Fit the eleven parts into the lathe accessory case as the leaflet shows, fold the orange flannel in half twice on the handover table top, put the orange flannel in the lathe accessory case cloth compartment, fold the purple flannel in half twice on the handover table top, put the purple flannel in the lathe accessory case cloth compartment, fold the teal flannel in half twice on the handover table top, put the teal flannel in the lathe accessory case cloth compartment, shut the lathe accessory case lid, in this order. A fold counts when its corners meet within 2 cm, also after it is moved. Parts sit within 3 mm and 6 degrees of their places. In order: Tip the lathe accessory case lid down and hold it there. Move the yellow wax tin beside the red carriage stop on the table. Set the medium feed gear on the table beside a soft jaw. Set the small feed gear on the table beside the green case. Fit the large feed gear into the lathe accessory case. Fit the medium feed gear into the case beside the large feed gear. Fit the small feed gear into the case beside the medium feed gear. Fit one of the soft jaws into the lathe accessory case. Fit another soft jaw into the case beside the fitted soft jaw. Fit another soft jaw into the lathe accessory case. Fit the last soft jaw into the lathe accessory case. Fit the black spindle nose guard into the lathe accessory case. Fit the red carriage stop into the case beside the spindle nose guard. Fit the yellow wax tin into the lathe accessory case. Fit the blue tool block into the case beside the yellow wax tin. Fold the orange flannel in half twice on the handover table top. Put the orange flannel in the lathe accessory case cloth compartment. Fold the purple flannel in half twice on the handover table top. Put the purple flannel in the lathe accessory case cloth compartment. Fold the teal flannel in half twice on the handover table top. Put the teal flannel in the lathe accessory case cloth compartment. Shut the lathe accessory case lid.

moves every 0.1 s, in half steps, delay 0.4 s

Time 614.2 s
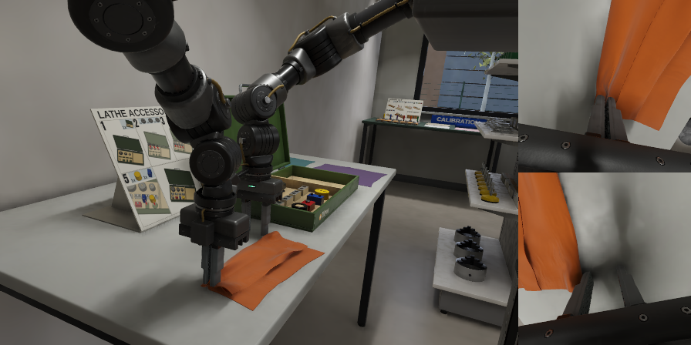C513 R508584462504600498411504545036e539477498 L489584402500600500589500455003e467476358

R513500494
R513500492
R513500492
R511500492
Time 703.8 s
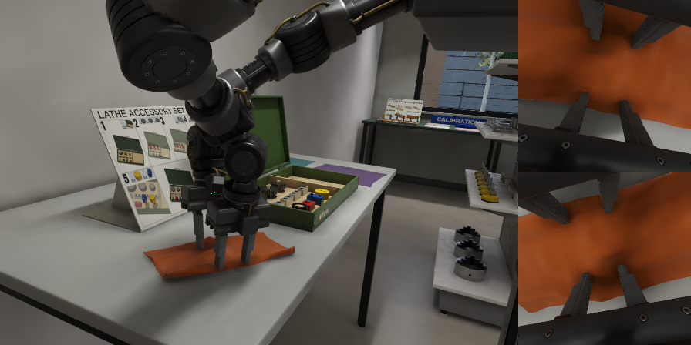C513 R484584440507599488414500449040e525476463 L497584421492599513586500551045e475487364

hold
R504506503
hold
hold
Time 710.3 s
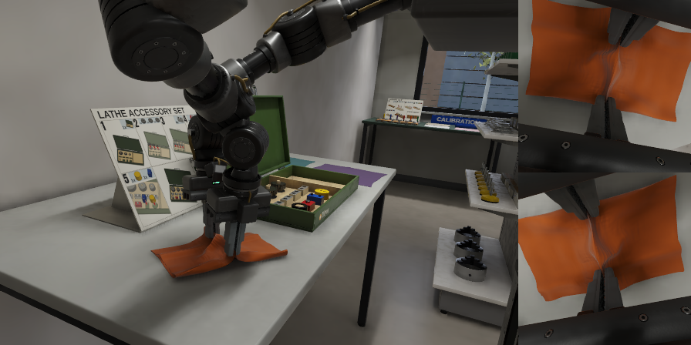C513 R485578440507599487414500449004e524472469 L496578422493599513586500550003e473484364

R494448509498508500500 L489448506500508500500
R494448509498508500500 L489446506500506500500
R493446509500508500500 L487446506500508500500
R494450509500510500500 L487452506500510500500e483460505
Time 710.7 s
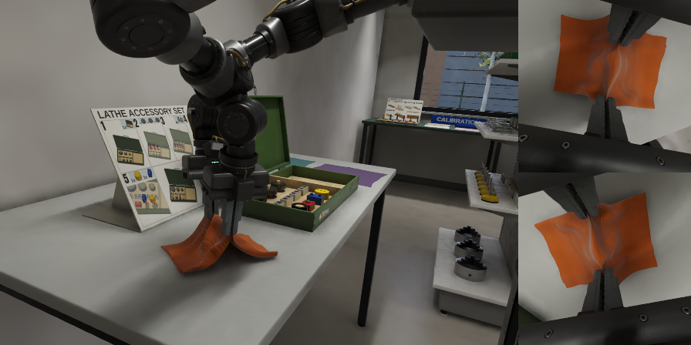C513 R484567442507599487411500454004e523466476 L494567423493599514589500545003e469478364

R494456511500512500500 L485458508500512502500
R494468513498520500500e504478525 L482468509500520502500
R496480515498526502500 L478480511500526502500
R497490518499530504500 L472490512499530504500
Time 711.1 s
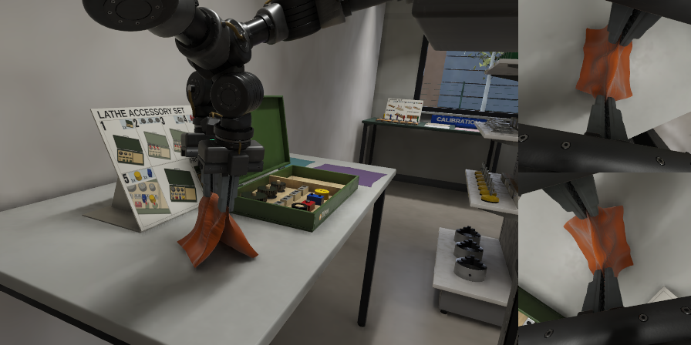C513 R482557444506599486409500459004e523459482 L491556424494599514591500540003e466471365

R497496518499534504500 L472494512499532504500
R495498517499534504500 L472496514499534504500
R497498516499536504500 L470496513499536504500
R497496516499534504500 L471496516499536504500
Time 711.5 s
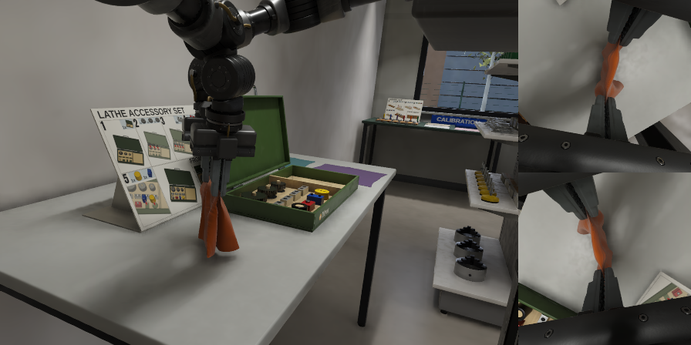C513 R481550447503599485404499473004e524454488 L487551426494599515596501526003e463464365

R498496514499534504500 L471496516501534504500
R496496514499534504500 L471496516501534506500
R496496512501536504500 L471496516501534506500
R496496514501534504500 L473496518501534504500
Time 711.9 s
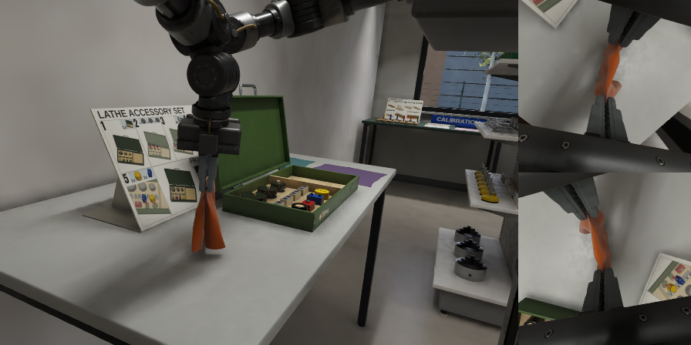C513 R480550450496599485400496498004e527456494 L481550429496599516600504502003e462461365

R498496512501534504500 L471496518501534504500e498480512
R498498510501532504500 L475498518501532504500
R499502506501528504500 L479500515501528504500
R501508504501520504500 L489506508502520502500
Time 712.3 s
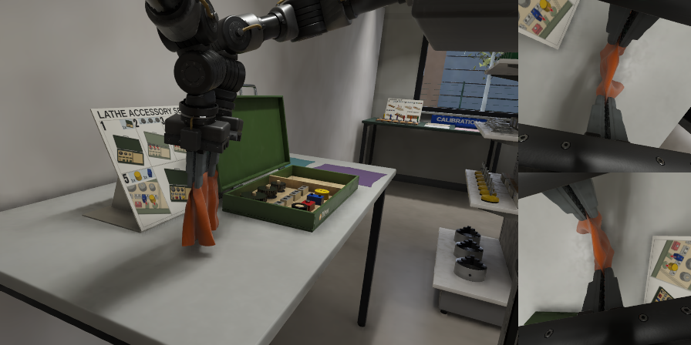C513 R480549453490599486403493522004e530458498 L475549432496598517597508478003e461458366

R506514501502512502500 L496512501502512502500
R509518495502504502500 L507518497502506502500
R511518494 L511520496501502504500
R517518493502500502500 L517518493
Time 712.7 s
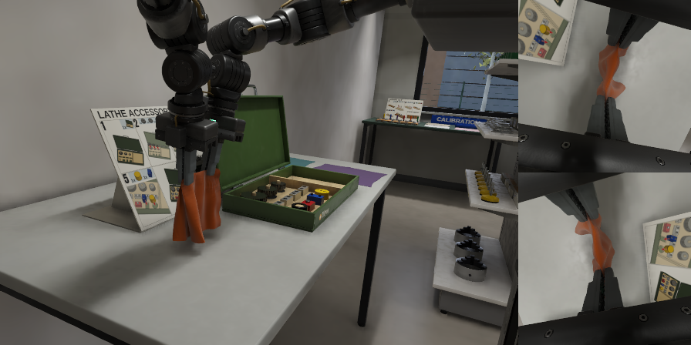C513 R479549455484598490410490542004e532460500 L470549435497598519590511458003e461455368

R522516489501500504500 L522516489502500502500
R524516488 L524516488502500502500
R524514488501502504500e507508505 L527516486501500504500
R527514486 L527514486501500504500
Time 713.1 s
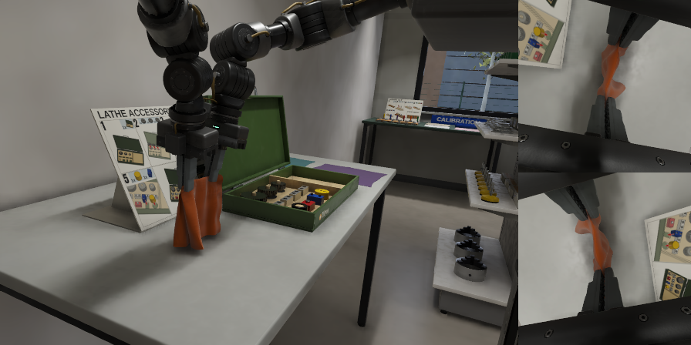C513 R481552454483598492411488544004e533463501 L472552435496598520588513455003e462457368

R527514486502500502500 L527514486
R527516486502500502500 L527516486502500502500
R527518486501500504500 L527516486503500505500
R528522486501500504500 L528520486503500505500
